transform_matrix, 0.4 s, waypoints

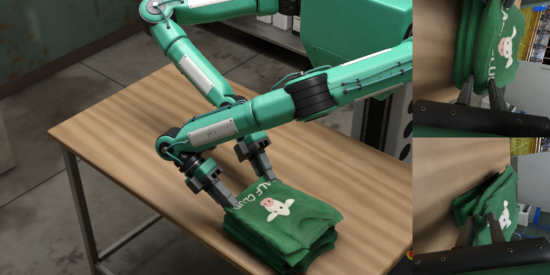R 479 20 83, 19 78 -60, 2 61 79, 26. L 617 16 82, -16 79 -60, 2 61 79, 26. Base. Camera 1412 843 1177, -52 -59 -61, -72 69 -5
right matrix: -0.981 0.015 0.192 0.479 0.162 0.608 0.778 0.020 -0.105 0.794 -0.599 0.083; gripper: 0.026
left matrix: -0.986 0.019 -0.163 0.617 -0.118 0.607 0.786 0.016 0.114 0.795 -0.596 0.082; gripper: 0.026
base: 0.000 0.000 0.000

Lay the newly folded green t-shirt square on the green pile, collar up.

right matrix: -0.981 0.013 0.194 0.479 0.152 0.673 0.724 -0.011 -0.121 0.740 -0.662 0.086
left matrix: -0.987 0.019 -0.162 0.617 -0.107 0.670 0.735 -0.015 0.123 0.742 -0.659 0.084
